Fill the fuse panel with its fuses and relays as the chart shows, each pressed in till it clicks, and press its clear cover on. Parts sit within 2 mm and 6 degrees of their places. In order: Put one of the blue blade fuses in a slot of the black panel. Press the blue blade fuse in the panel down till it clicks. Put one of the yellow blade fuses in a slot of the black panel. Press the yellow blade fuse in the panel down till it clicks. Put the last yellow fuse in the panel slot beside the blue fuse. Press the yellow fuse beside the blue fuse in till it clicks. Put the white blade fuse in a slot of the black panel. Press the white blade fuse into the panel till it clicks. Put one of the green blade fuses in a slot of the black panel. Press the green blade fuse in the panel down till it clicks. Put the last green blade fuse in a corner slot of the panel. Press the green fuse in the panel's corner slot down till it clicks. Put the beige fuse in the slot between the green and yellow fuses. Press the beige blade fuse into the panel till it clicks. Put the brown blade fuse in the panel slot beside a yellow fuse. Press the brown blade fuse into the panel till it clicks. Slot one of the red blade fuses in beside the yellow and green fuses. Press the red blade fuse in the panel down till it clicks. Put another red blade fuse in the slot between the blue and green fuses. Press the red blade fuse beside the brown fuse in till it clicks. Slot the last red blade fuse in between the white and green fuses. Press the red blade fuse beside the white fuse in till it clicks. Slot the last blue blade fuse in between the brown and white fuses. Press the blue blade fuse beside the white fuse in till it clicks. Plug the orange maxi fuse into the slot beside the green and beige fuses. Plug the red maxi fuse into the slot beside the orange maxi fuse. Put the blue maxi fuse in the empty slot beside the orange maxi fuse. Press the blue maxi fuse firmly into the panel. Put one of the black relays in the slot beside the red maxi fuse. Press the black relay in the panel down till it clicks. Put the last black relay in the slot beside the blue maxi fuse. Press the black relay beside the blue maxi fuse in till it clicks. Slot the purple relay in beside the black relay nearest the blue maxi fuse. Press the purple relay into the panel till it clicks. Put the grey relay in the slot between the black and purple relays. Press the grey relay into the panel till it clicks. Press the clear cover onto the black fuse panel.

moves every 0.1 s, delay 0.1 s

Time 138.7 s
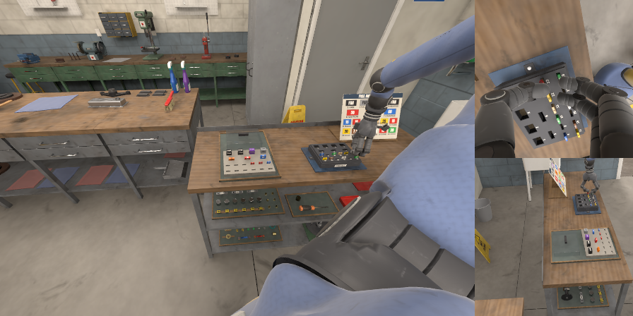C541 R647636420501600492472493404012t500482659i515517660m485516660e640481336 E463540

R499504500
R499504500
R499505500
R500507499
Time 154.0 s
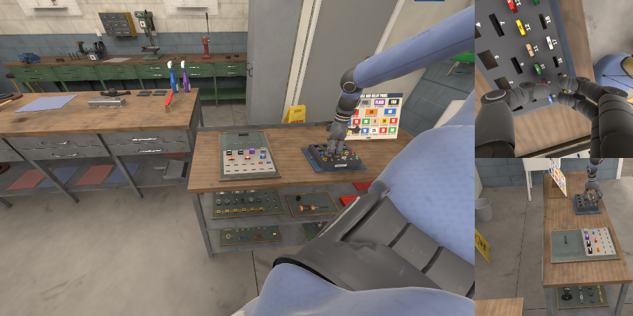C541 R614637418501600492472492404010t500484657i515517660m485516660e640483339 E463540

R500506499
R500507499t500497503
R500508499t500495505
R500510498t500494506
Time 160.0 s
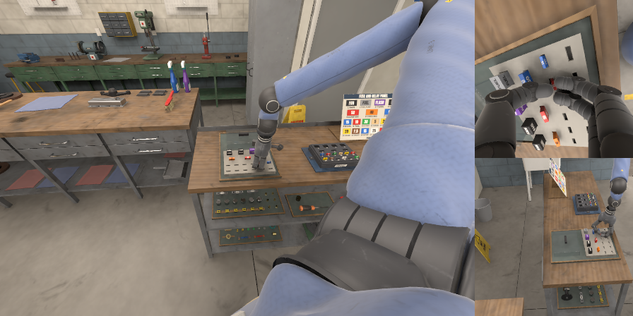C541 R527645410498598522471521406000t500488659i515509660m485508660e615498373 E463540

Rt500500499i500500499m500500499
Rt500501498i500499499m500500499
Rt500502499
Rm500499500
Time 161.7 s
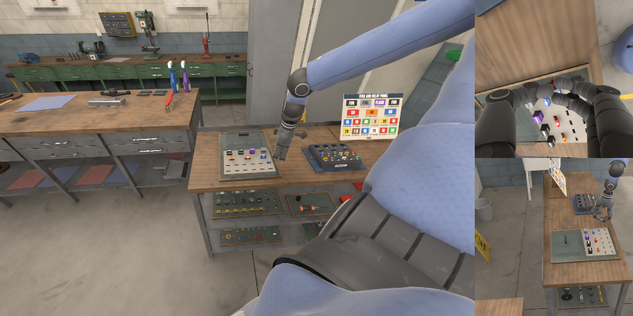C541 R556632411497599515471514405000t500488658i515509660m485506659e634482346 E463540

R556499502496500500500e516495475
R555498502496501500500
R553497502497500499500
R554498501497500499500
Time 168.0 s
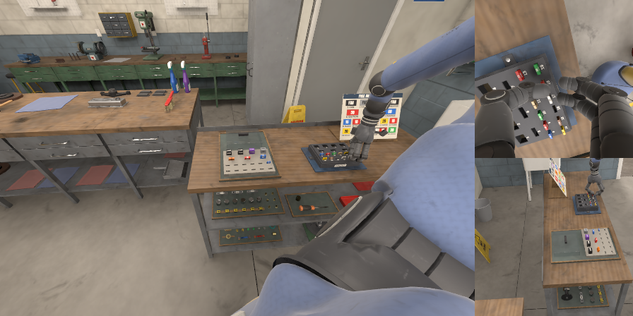C541 R640637412500600492471493404011t500483657i515517660m485516660e640476331 E463540

R499505500
R500506499t500498502
R500507499499500500500t500497503
R500508498t500496504
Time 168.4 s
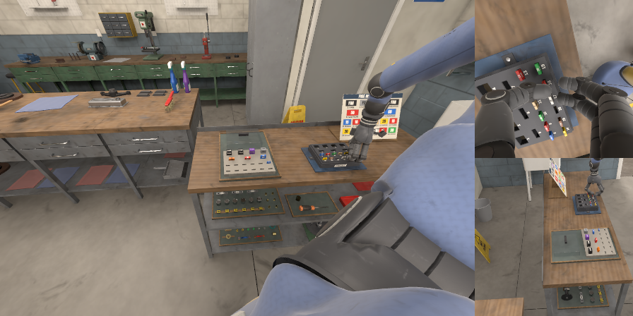C540 R640638413500600492471493404009t500485655i515517660m485516660e640477332 E463540

R500509498t500495506
R500510497t500494507
R500513497
R499513497t500493508
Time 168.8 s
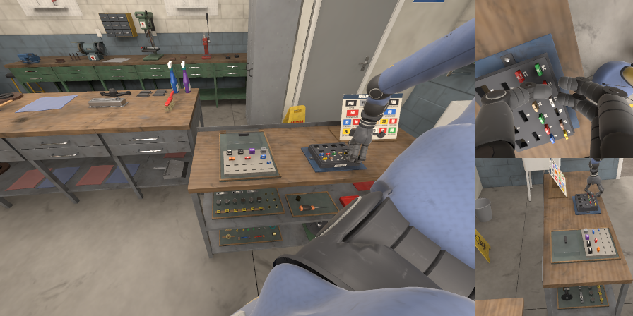C540 R640640413501600493471493404008t500486654i515517660m485516660e641479334 E463540

R499513497499500500500t500491509
Rt500490510
R499512496t500489511
Rt500488512
R499511496t500487513
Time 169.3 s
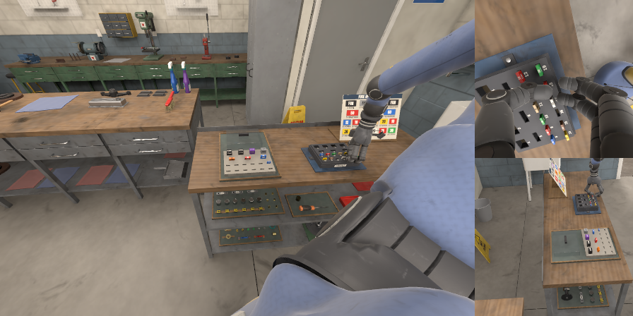C540 R640640414501600494471494404007t500486654i515517660m485516660e641479334 E463540

R499503496t500485513
R497495496t500484514
R488486498t500484512
R477480499
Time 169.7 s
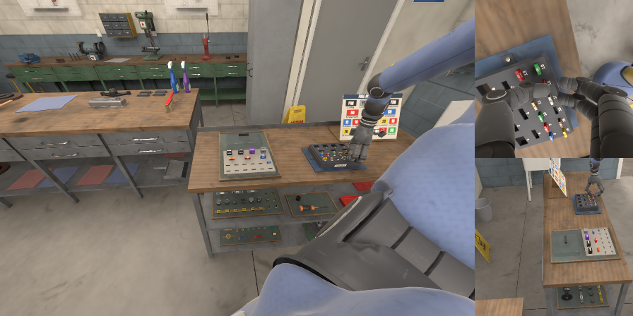C540 R638636413501600493471493405018t500476665i515517660m485516660e639476332 E463540

R464485498500500500500t500495502
R455491498502500500500t500508494
R450496499t500511491
R448498499502500501500
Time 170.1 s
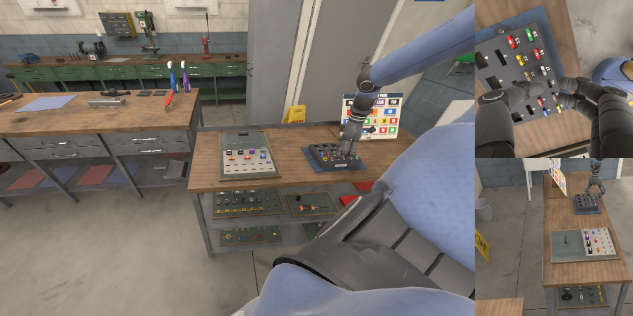C541 R623632412501600494471495404019t500475664i515517660m485516660e638474331 E463540

R447500499502500501500t500505496
R448499499502500501500
R447499499502500501500e495508516
R447499499502500501500
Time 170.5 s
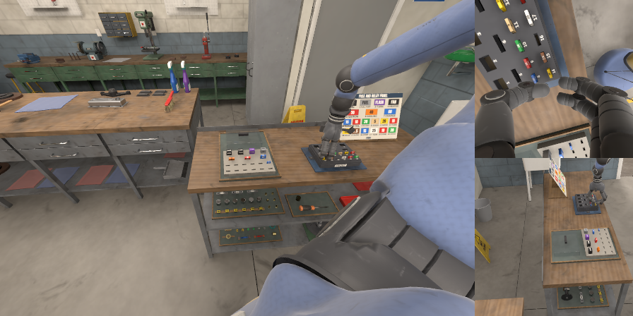C541 R597633412501600497471498404012t500482659i515517660m485516660e636476336 E463540

R447499499502500501500
R447499499502499501500
R447499499502499501500
R448499500502500501500
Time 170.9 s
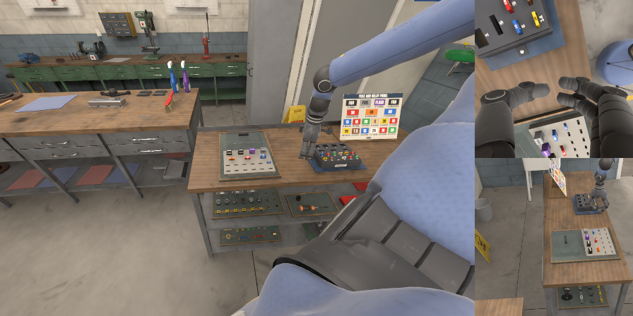C541 R577633412501600500472500404012t500482659i515517660m485516660e634479342 E463540

R447499499502500501500e486510526
R448499499503500501500e482508526
R449498499
R451500499502500501500
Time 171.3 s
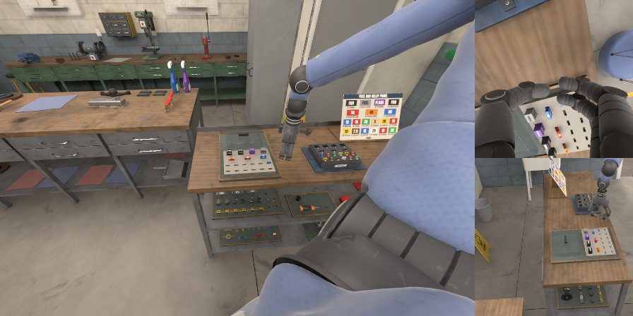C541 R554633412500600503472503404012t500482659i515517660m485516660e626482353 E463540

R458507499502500501500
R467514499
R482517499501500501500
R493515499
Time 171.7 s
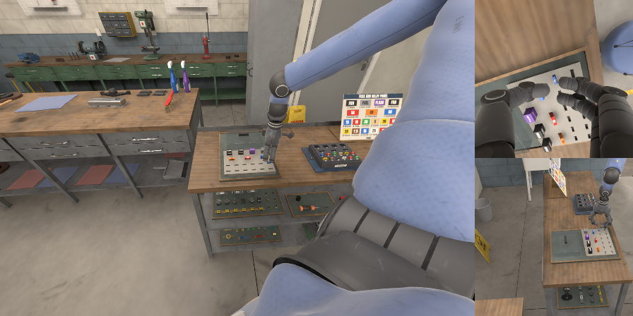C541 R538638412501600505472505404012t500482659i515517660m485516660e614485366 E463540

R499508498
hold
hold
hold
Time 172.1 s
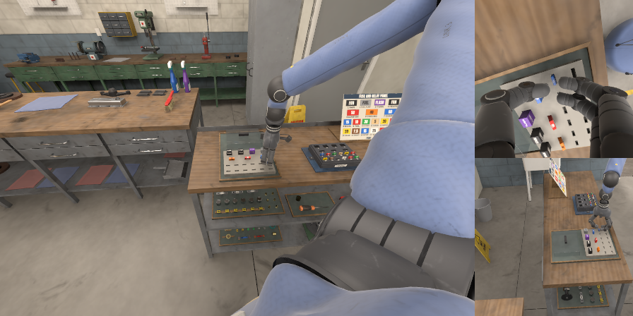C541 R537641411500600505471505404012t500482659i515517660m485516660e614487367 E463540

hold
hold
R500502500
R500506500
R500508500
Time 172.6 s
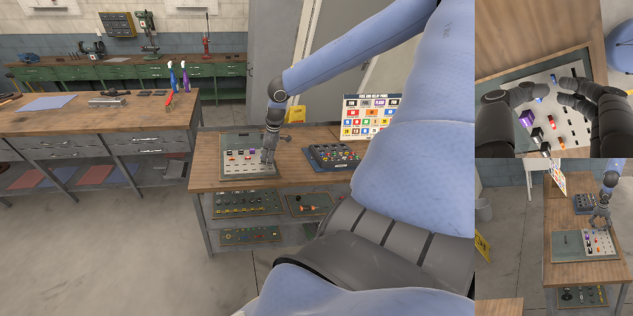C541 R537642412500600505471505404012t500482659i515517660m485516660e614488368 E463540

R500508499
R500506498
R500503497
R500501497
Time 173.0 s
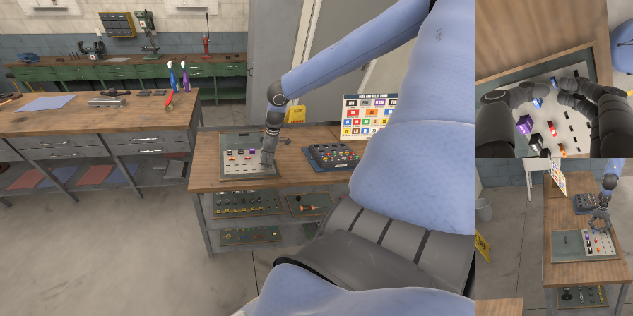C541 R537645412500600505471505404012t500482659i515517660m485516660e613490369 E463540

hold
hold
Rt500504500i500496500m500496500
Ri500495500m500495500
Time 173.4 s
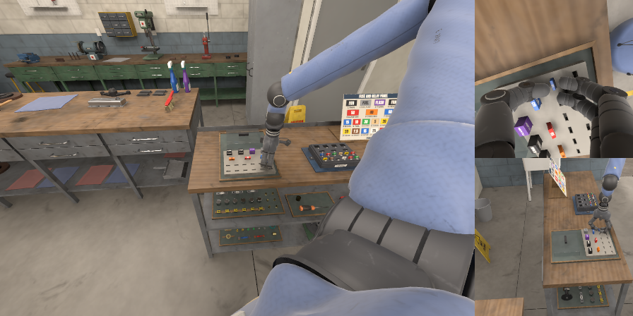C541 R537646411500600506471505404011t500482659i515516660m485516660e614490369 E463540

Rt500504500i500495500
Rt500504500i500495500m500495500
Rt500504500i500495500m500495500
Rt500504500i500495500
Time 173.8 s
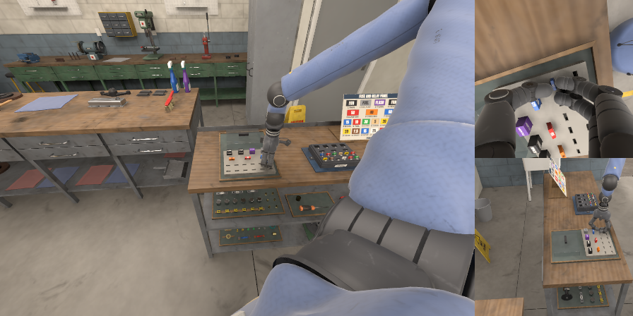C541 R537646411500600505471505404000t500488659i515510660m485509660e614490369 E463540

Rt500501500m500497500
Rt500501499i500499499m500500499
Rt500503497i500498498m500499499
hold
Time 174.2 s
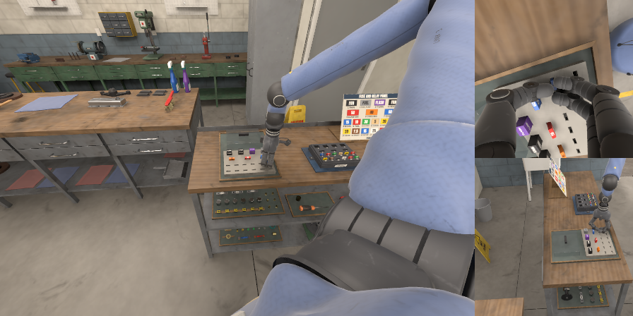C541 R537646411500600506471505404000t500488659i515509660m485507659e614490369 E463540

Rt500504497i500497498m500498499
R500497499t500504498
R500491498
R500483497e502492493
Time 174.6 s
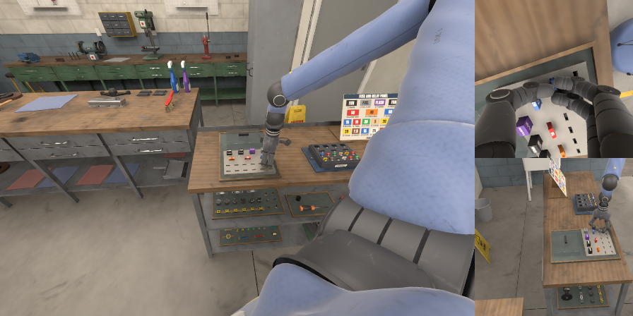C541 R538645411500600505471505404000t500489658i515509660m485506658e614490368 E463540

R500474497t500502499i500497499m500500501e504486488
R503469498t500501500m500501501
R514474499
R526483500499500500500t500501499
